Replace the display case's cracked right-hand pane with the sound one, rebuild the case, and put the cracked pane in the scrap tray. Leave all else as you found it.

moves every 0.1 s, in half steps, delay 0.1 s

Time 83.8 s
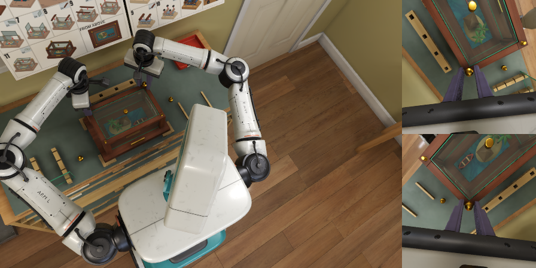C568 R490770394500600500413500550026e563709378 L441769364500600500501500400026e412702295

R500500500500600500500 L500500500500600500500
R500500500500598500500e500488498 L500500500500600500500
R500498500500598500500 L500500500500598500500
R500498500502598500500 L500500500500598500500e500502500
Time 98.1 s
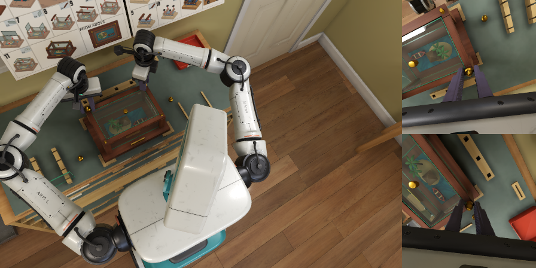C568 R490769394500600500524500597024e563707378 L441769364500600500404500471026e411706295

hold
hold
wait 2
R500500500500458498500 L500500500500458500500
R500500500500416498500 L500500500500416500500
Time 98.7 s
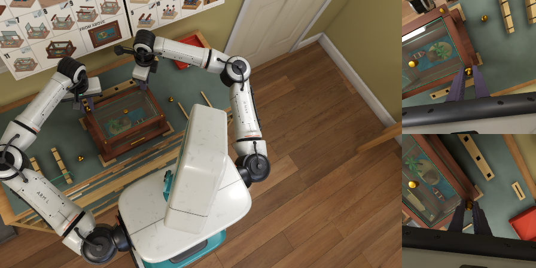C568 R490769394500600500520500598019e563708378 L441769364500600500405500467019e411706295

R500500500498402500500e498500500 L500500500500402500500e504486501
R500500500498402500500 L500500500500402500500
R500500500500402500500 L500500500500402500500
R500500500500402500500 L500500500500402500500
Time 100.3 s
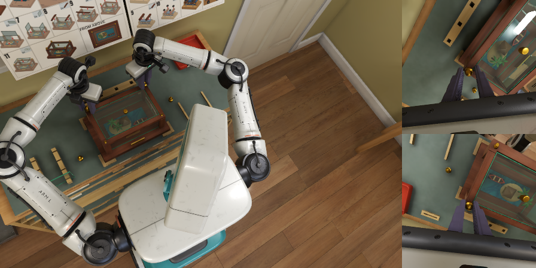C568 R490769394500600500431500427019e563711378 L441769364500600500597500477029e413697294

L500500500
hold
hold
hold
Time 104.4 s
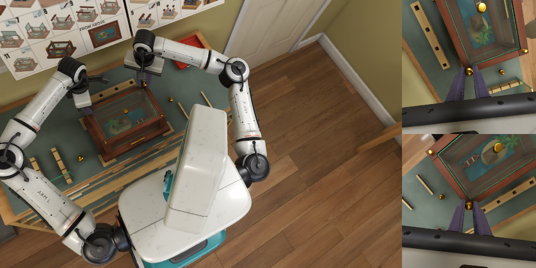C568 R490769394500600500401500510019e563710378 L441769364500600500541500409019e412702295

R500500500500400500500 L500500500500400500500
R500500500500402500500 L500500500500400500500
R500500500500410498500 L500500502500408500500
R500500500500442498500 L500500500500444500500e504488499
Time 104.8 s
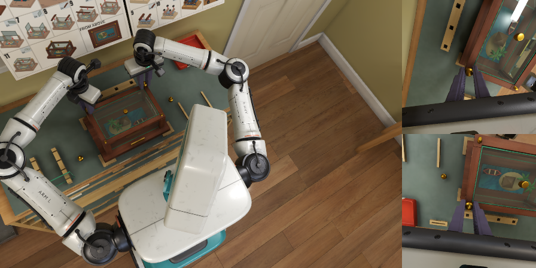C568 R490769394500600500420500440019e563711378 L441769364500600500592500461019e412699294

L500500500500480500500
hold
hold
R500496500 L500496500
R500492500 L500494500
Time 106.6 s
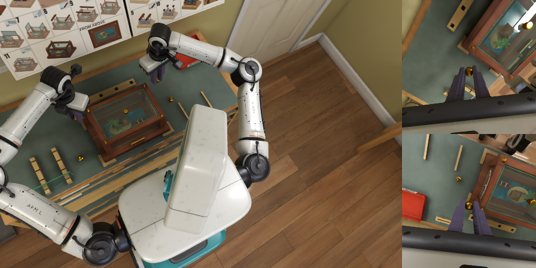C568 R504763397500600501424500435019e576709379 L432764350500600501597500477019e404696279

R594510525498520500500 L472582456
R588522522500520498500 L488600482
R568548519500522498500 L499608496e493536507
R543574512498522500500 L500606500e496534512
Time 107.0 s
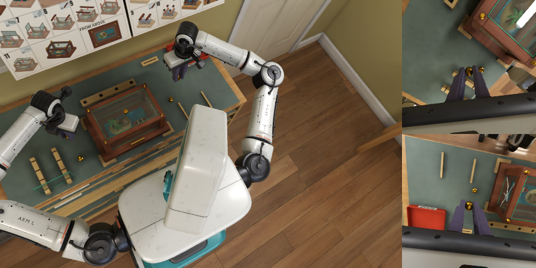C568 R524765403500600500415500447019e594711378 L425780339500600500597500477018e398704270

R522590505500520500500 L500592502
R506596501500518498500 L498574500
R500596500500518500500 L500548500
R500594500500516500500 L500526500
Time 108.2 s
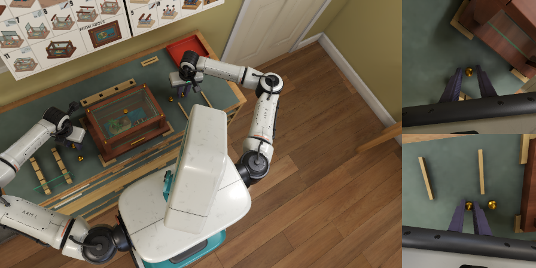C568 R530804404500600500404500471019e600726377 L425804339500600500597500477035e398713274

hold
hold
hold
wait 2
R500480500500536500500 L498468500502522500500
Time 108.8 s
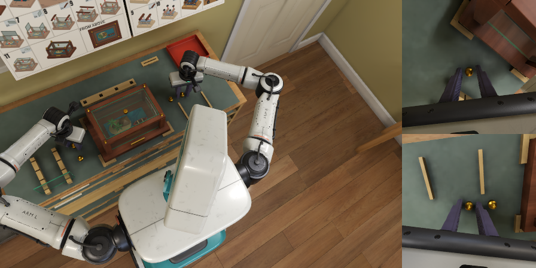C568 R531804404500600500404500471034e600726377 L425804339500600500597500477035e398713274

R500460500500574500500 L498434502504546503500
R500448500500592502500 L500410502504558503500
R500446500500596500500 L502402500501564504500e502456482
R500446500500600500500 L500400500501568504500
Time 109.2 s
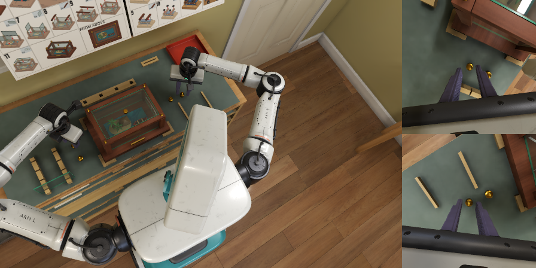C568 R531797404500600500401500516034e600724377 L425792340499600502587502451035e397709270

R498446500500602500500 L502402502501570504497
R500446498500602500500 L509404505501576506500
R498444500500600500500 L522408513501580508500
R500446500500600500500e500472498 L549432525501582508500
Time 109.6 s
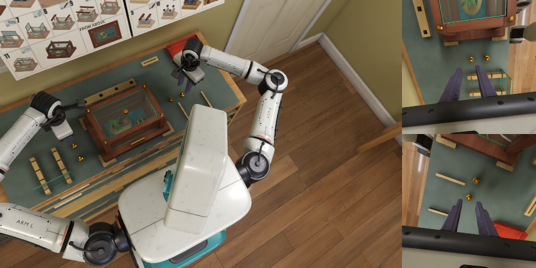C568 R530784404500600500440500580034e600719377 L426770340497600505549506413035e398701268

R500446502500602500500e498468498 L572460536501582508500
R500448500500602500500 L585484544499578508500
R500450498500602500503 L589496546499572508500e539482570
R499454492500602500500 L591500544501568508500
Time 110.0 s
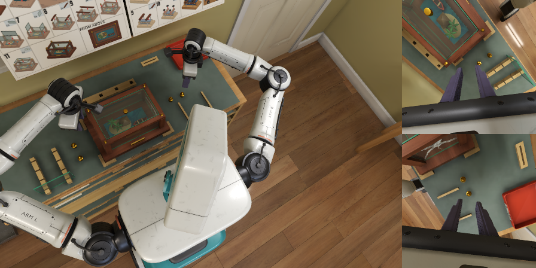C568 R530771404500600500521500598034e600712376 L442759348494600508483507402032e406694282

R500460484500600500500 L591500544501568508500
R497470475500600500500 L591502544499568508500
R498476469500602500500 L589502544499568508500
R497484461500602500500 L583500541501562508500
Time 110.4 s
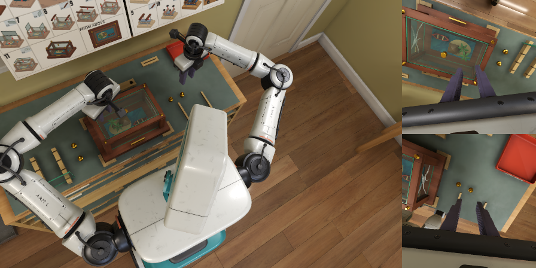C568 R530763400500600500583500556037e600709376 L462759358493599511436503424032e418694298

R496492455500602500500e511484493 L570498536501552508500e552494545
R497498449500602500500 L540500519501530504500
R497500445500602500500 L513500506500510502500
R496500443498600500500 L500500500500502500500
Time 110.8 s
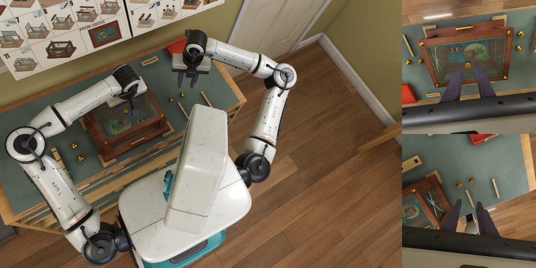C568 R530762390500600501598500482037e602706374 L474759364491599513415500447032e425693304

R495500447498600502500
R496500451500592502500
R497500459500578500500
R499500476498546500500e496488497
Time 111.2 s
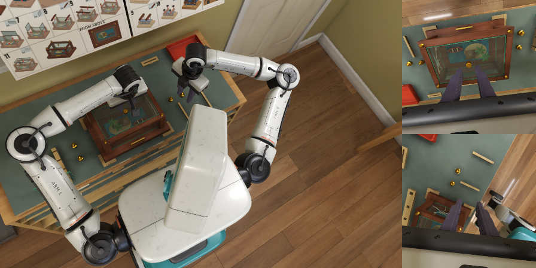C568 R529762378500600501563501422037e603704374 L474759364491599513415500448032e425693304

R499500492
R500500500498502500500
hold
L500504500
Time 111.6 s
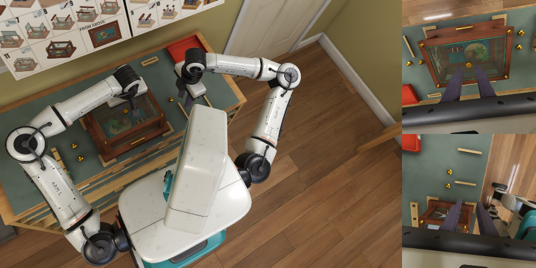C568 R528761376500600500552500415037e603703373 L474759364491599513415500448032e425693304

L500522500
L498542502
L500548502
L500542500
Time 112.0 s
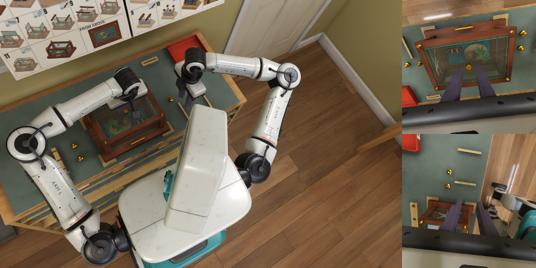C568 R528761376500600500552500415037e603703373 L474765364491599513415500448032e424696305

L500524498
hold
L500500500
L500500500500498500469
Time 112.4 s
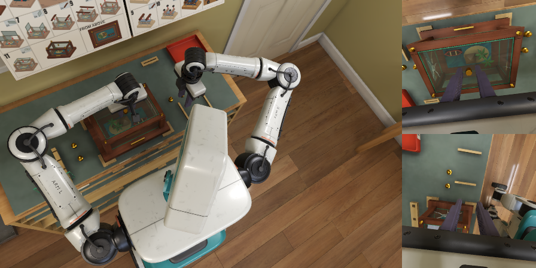C568 R528761376500600500552500415037e603703373 L474770364491599513415500448032e424698305

hold
hold
hold
hold
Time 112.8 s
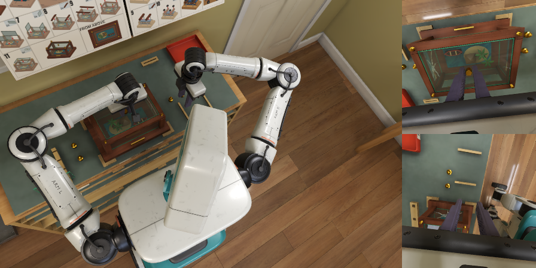C568 R528761376500600500552500415037e603703373 L474770364491599513415500447015e424698305

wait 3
L502494500
L502486500
L500478502
L496472499
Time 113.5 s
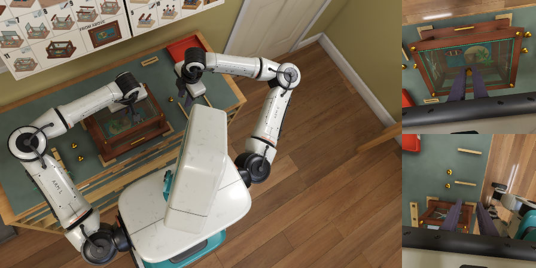C568 R528762377500600500552500415037e603703373 L474768364491599513415500447015e424697305

L475466491
L450464483
L425476474
R493500495 L409490468e442502438
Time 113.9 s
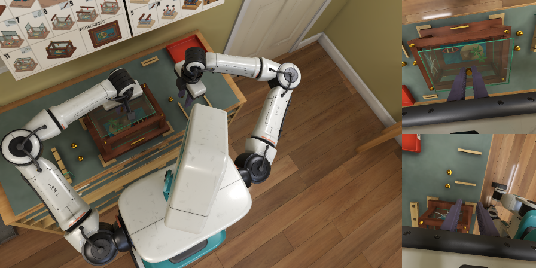C568 R528761377500600500552500415037e603703373 L467761362491599513415500447015e418695298

R466502479 L402498465500500500500e441508431
R439502461 L402500465e447510430
R420502451 L402502465e453512431
R411502444 L404500465e459514432
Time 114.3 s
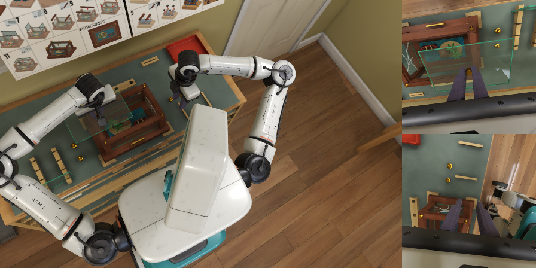C568 R521762372500600500552500415037e596702375 L448761355492599514415500447015e408697286

R407504441 L404498465
R409504443 L402498465
R416502448 L402498465
R429502454 L404498467
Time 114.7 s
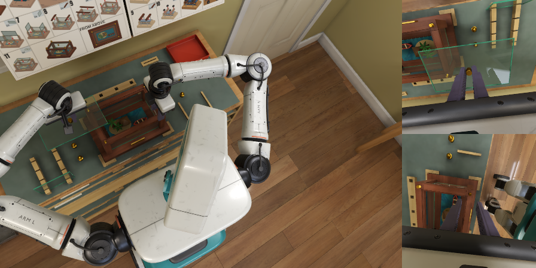C568 R501762360501600500552499415037e574698377 L427761348492599513415500447015e399701271

R457502472 L404498467
L404502467e487512444
L407512471
L410526478
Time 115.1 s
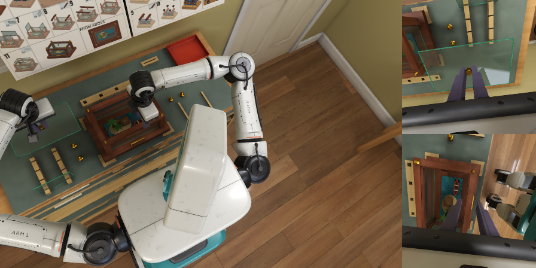C568 R491763354501600500552500415037e563697375 L405762340492599513415500447015e395705258

L420550491
L433572503
L448584513
L457588516
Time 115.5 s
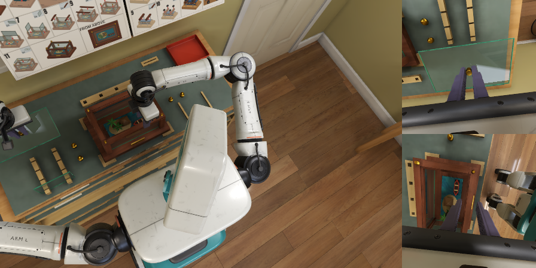C568 R491763354500600500552500415037e564697375 L387772338492599513415500447015e394710254

L470594516
L482594512e500524516
L493578507
L500556502
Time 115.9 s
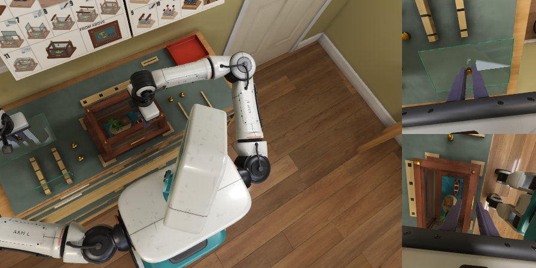C568 R491763354500600500552500415037e564697375 L380795341492599513415500447015e393718258

L502536500
L502520500
hold
L502500500500500500517
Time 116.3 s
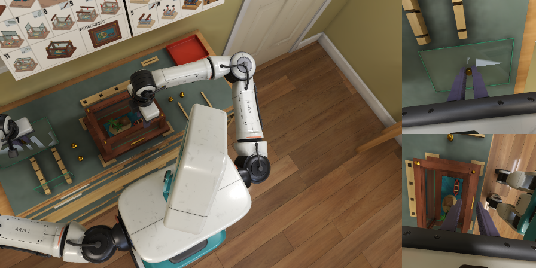C568 R491763354500600500552500415037e564697375 L380802341492599513415500447015e393720259

hold
hold
L500500500
hold
hold
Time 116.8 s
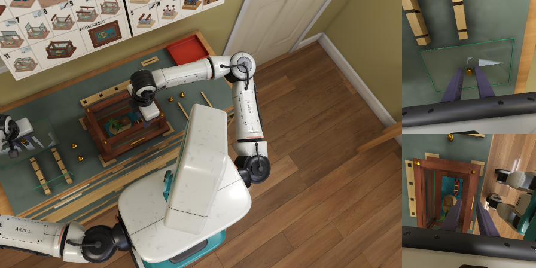C568 R492763354500600500552500415037e564697375 L380802341492599513415500447032e393720259

hold
hold
R498514500
R498530500
R500540498
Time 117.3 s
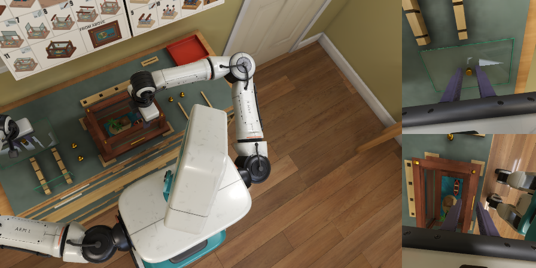C568 R491765354500600500552500415037e563698375 L380802341492599513415500447032e393720259

R500540498
R500536500
R500530500
R500518500
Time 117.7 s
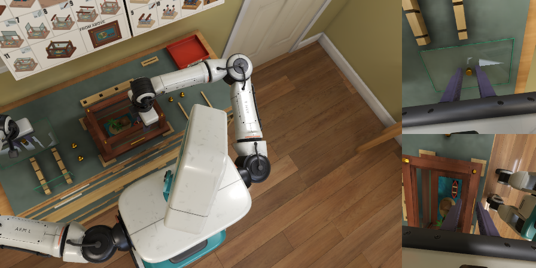C568 R491773354500600500552500415037e563702376 L380802341492599513415500447032e393720259

R500506500
hold
R500500500500500500463
hold
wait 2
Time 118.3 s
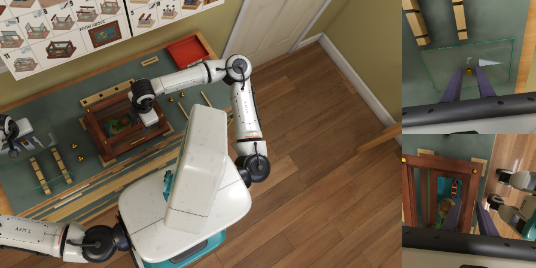C568 R491775354500600500552500415037e563703376 L380802341492599513415500447032e393720259

hold
hold
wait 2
R500496500 L500480500
R500490500 L502456498500498500494
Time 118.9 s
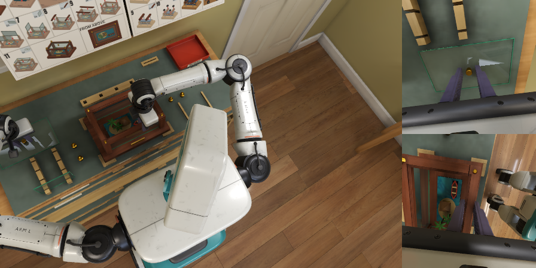C568 R491775354500600500552500415021e563703376 L380802341492599513415500447032e393719259

R500484500 L512438489500484498500
R500482500 L525434477499466494500
R500474500 L544442459499438490500
R504468503 L562456444498414486500e499480460
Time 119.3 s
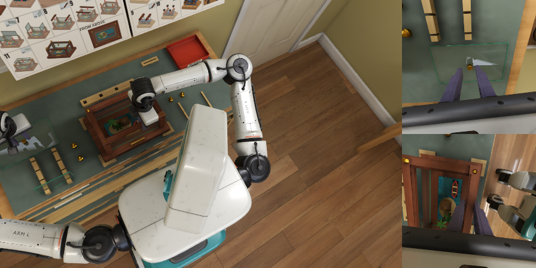C568 R491771354500600500552500415021e563701376 L384789338492599512427502432026e393715253

R522472513 L569464435498404484500
R545480528 L571466435496402485500
R567488541 L571468435494402487500
R584496552 L569468437493404489500
